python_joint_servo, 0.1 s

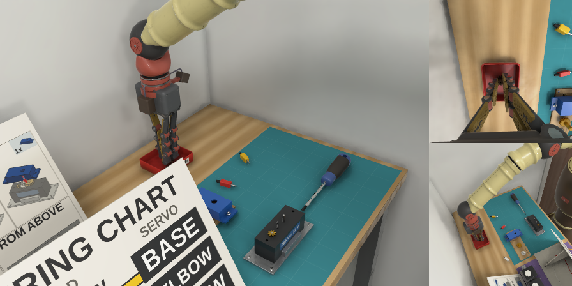R joints 4 66 14 43 0 57 -91, 834 -60 33, -1 1 -100, -100 7 1, 11. Torso joints 269. Camera 238 565 613, 49 -68 -55, -83 -56 -5
arm.servo_j([0.078, 1.158, 0.242, 0.745, 0.007, 1.001, -1.581])
arm.gripper.move(0.011)
torso.move(0.269)

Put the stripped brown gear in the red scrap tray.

arm.servo_j([0.078, 1.158, 0.245, 0.747, 0.007, 0.996, -1.581])
arm.gripper.move(0.027)
